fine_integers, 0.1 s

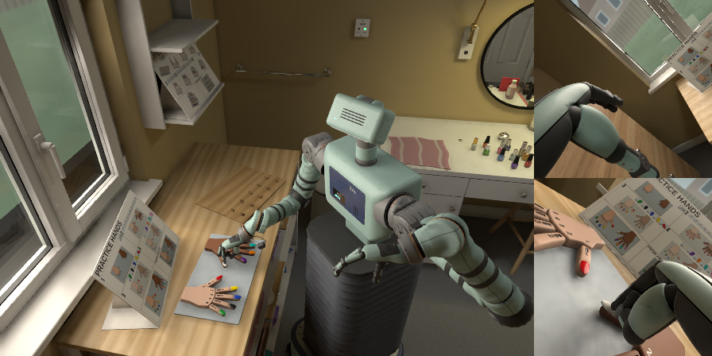R 464 -211 812, 32 2 -95, 93 -22 31, 0, tips 18 38 67, 14 42 105, 5 37 63. L 352 364 1250, 38 -18 -91, -82 38 -42, 81, tips 13 10 103, 18 -89 104, 3 -90 105. Base. Camera 783 802 1930, -37 -73 -58, -88 47 -3
46384,-21109,81248,22822,18353,3970,0,1751,3764,6717,1413,4190,10512,471,3694,6295,35224,36449,124995,-15363,24101,-5332,8060,1282,1036,10331,1777,-8906,10425,343,-8955,10524,0,0,0

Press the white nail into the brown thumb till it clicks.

46466,-21153,80275,22920,18420,3827,0,1745,3756,6709,1421,3943,10400,470,3694,6287,35380,36384,125002,-15374,24120,-5292,8060,1271,1034,10331,1783,-8905,10425,343,-8955,10524,2,0,-2
